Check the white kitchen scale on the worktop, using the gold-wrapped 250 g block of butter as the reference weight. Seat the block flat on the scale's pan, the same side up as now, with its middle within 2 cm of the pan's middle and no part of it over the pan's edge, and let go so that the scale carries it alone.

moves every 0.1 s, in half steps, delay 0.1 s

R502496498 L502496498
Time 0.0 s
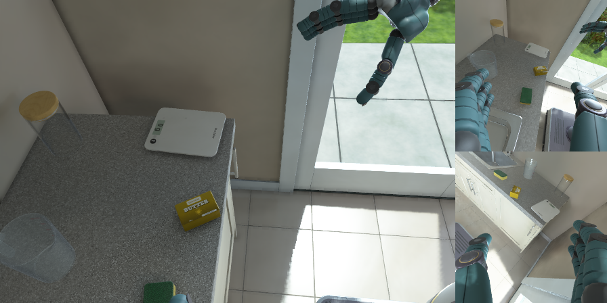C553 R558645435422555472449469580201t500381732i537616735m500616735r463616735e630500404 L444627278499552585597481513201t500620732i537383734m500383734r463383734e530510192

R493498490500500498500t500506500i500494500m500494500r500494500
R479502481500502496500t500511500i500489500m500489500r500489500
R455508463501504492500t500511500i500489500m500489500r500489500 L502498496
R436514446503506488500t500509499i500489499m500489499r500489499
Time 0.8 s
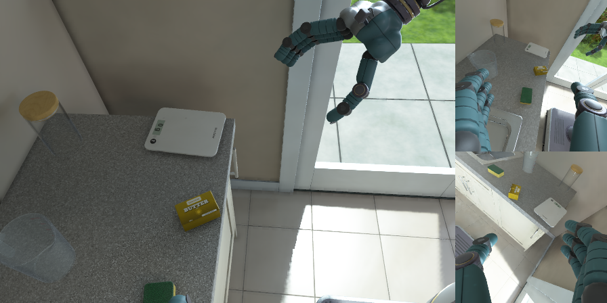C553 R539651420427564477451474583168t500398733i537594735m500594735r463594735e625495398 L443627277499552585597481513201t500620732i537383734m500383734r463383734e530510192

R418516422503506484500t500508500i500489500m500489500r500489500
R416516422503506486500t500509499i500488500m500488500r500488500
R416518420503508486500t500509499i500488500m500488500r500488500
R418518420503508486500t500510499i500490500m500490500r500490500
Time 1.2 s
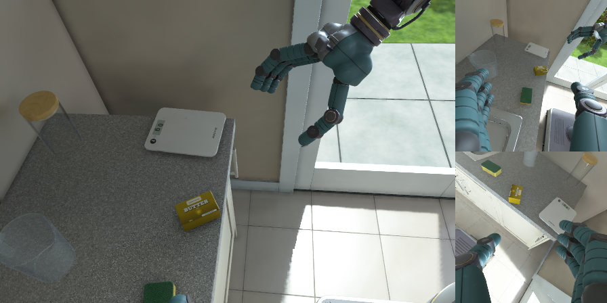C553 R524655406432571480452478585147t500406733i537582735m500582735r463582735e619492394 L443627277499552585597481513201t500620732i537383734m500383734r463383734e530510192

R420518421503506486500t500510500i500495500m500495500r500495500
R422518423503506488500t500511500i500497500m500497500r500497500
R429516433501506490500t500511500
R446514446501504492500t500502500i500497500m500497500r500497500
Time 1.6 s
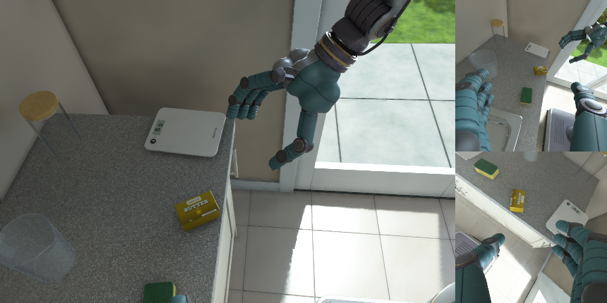C553 R505661389440578485455482587125t500419732i537572735m500572735r463572735e610493394 L443627277499552585597481513201t500620732i537383734m500383734r463383734e530510192

R457508459502502494500t500508500i500494500m500494500r500494500e454512501
R463508462502502496500t500503500i500501500m500501500r500501500e450510498
R463510464502504496500t500506500i500499500m500499500r500499500e441508486 L504496500
R463512464502504494500t500501500i500503500m500503500r500503500e432504477
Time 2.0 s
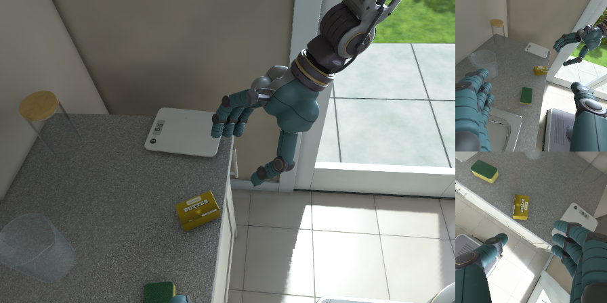C553 R496664381443581487456484588116t500424732i537569735m500569735r463569735e600495394 L443627277499552585597481513201t500620732i537383734m500383734r463383734e530509191

R461512465502502494500 L502498498
R462510467502502494500
R463514464502504494500
R459516463502504494500
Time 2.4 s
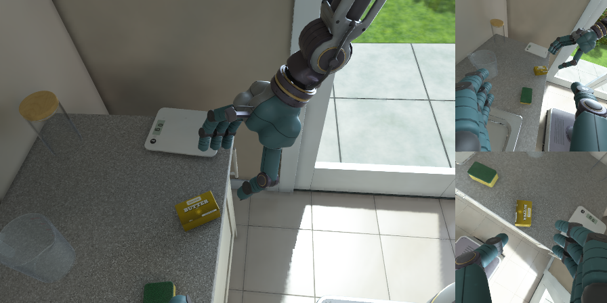C553 R487668373447584488457486589117t500426732i537571735m500571735r463571735e588496389 L443627277499552585597481513201t500620732i537383734m500383734r463383734e530509191

R457520459503504492500
R453524459503504492500
R453528457504504494500
R457530461502504496500e415518436
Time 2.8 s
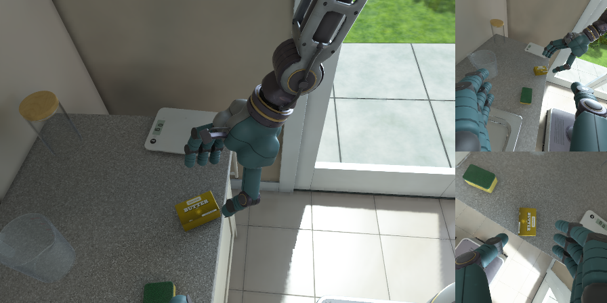C553 R478673364452587490459488590117t500426732i537571735m500571735r463571735e572497380 L443627277499552585597481513201t500620732i537383734m500383734r463383734e530509191

R470522472502502498500
R483514483
R494504494
L504496502
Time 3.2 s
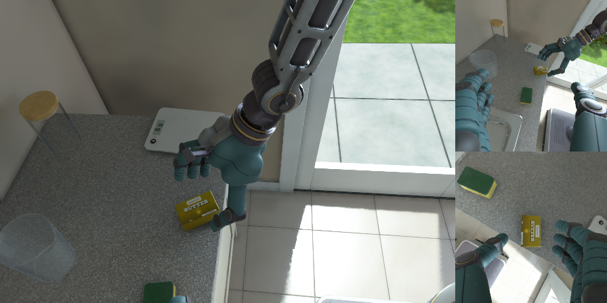C553 R472678359454588491460488591117t500426732i537571735m500571735r463571735e561500371 L443627277499552585597481513201t500620732i537383734m500383734r463383734e530509191

hold
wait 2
R502496498 L502496498
R504494500
hold
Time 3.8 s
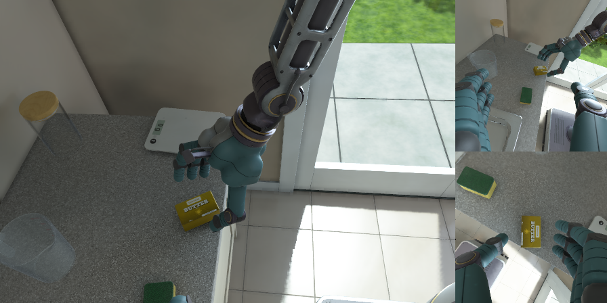C553 R472678359453588491460488591117t500426732i537571735m500571735r463571735e560500370 L443627277499552585597481513201t500620732i537383734m500383734r463383734e530509191

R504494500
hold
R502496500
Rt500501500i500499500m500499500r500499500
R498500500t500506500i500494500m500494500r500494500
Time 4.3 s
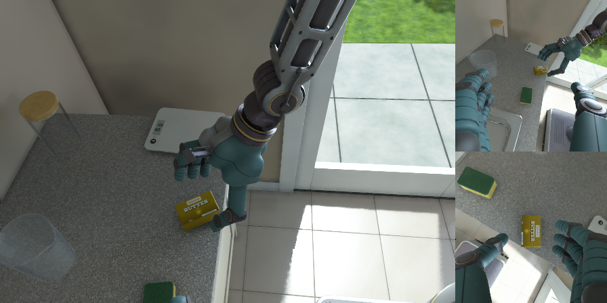C553 R472678359453588491460488591117t500426732i537571735m500571735r463571735e560500370 L443627277499552585597481513201t500620732i537383734m500383734r463383734e530509191

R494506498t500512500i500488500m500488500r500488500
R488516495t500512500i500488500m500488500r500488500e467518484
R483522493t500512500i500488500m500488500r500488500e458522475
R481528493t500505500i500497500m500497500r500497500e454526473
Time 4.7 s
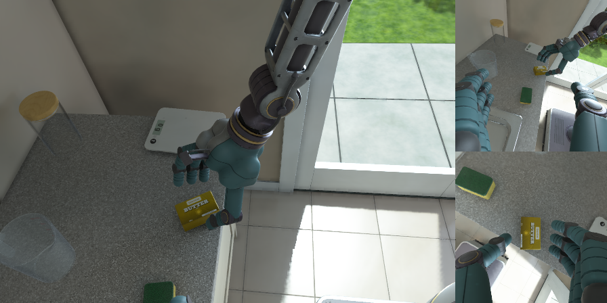C553 R470680359453588491460488591095t500436732i537560735m500560735r463560735e558501369 L444627277499552585597481513201t500620732i537383734m500383734r463383734e530509191

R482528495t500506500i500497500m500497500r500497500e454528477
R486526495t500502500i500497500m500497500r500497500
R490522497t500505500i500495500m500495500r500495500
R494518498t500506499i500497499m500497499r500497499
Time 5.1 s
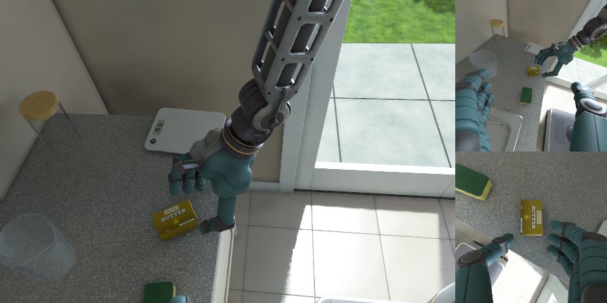C553 R466686358453588491460488591086t500441732i537556735m500556735r463556735e550506365 L443627277499552585597481513201t500620732i537383734m500383734r463383734e530509191

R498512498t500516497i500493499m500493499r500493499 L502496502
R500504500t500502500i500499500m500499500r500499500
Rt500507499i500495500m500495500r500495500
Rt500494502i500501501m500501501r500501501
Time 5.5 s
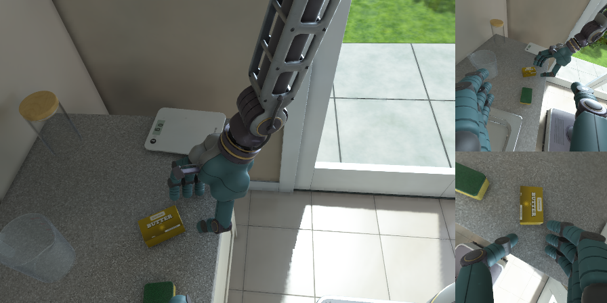C553 R465689358453588491460488591072t500450731i537551734m500551734r463551734e547509364 L443627277499552585597481513201t500620732i537383734m500383734r463383734e530509191

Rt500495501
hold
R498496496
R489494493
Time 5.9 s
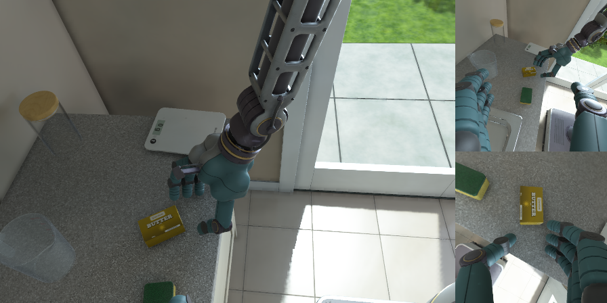C553 R465689357453588491460488591076t500446732i537551735m500551735r463551735e546509364 L443627277499552585597481513201t500620732i537383734m500383734r463383734e530509192

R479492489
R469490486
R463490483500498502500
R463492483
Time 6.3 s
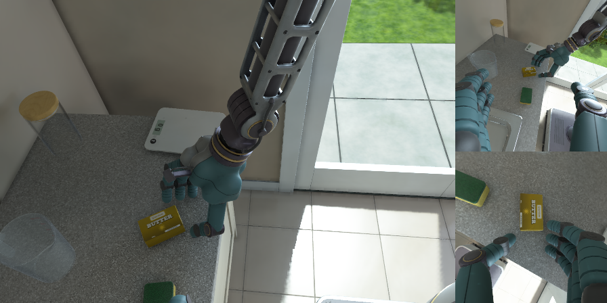C553 R460688355453588491460488591076t500446732i537551735m500551735r463551735e545509363 L443627277499552585597481513201t500620732i537383734m500383734r463383734e530509192

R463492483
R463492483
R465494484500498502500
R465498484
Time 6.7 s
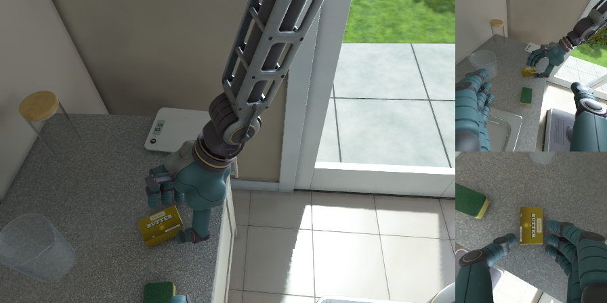C553 R452688351453588491459488590076t500446732i537551735m500551735r463551735e543511361 L443627277499552585597481513201t500620732i537383734m500383734r463383734e530509192

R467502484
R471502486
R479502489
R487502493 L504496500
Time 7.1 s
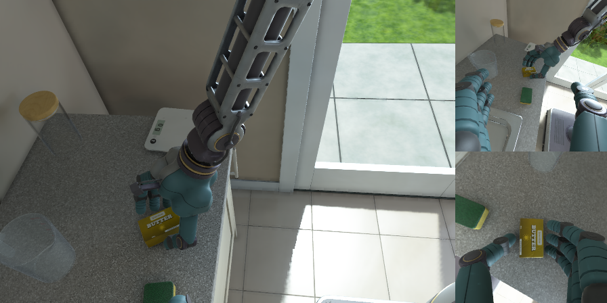C553 R445689348453588490458488590077t500446732i537551735m500551735r463551735e540514360 L443627277499552585597481513201t500620732i537383734m500383734r463383734e530509191

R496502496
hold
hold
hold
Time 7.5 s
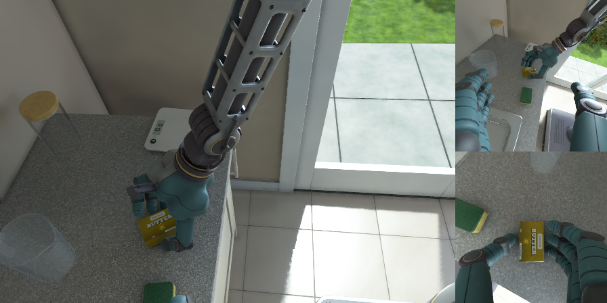C553 R443689348453587490458487590077t500446732i537551735m500551735r463551735e539515359 L444627277499552585597481513201t500620732i537383734m500383734r463383734e531509191

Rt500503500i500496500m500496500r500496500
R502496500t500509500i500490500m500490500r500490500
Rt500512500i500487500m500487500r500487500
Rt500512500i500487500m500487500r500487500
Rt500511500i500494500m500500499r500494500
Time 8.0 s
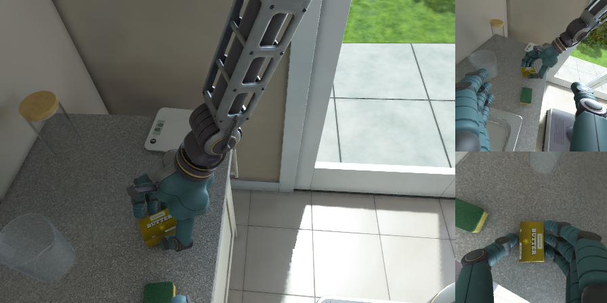C553 R443689348452587490458487590062t500452732i537543735m500543735r463543735e539515359 L443627277499552585597481513201t500620732i537383734m500383734r463383734e530509191

Rt500501499i500500499m500498499r500499499
Rt500504498i500500499m500496498r500498498
Rt500507498i500498499m500492499r500495499
Rt500509498i500497500r500495499
Rt500509498i500497499m500493499r500495499
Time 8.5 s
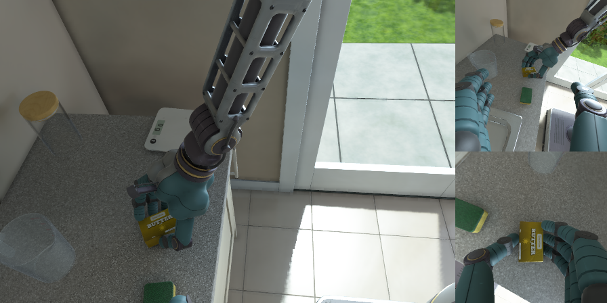C553 R443689348452587490458487590057t500456732i537536734m500541735r463539735e539515359 L443627277499552585597481513201t500620732i537383734m500383734r463383734e530509191

R502494500t500509498r500495499
R502482502
R503468510
R508452531
R514446553 L504496500
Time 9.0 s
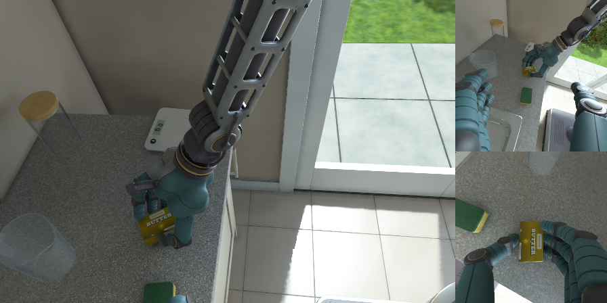C553 R443687349452587490458487590056t500456732i537534733m500541735r463538735e540513360 L443627277499552585597481513201t500620732i537383734m500383734r463383734e530509191

R517450575
R518460583
R518470587
R518476587e562528606
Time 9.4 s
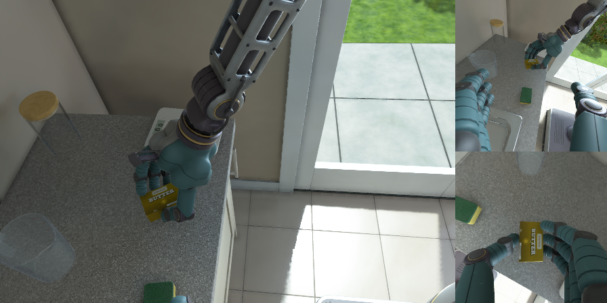C553 R446678362453588491459487590056t500456732i537534733m500541735r463538735e552510375 L444627277499552585597481513201t500620732i537383734m500383734r463383734e530509191

R520480589
R520484589 L502496498
R521486593
R521488595
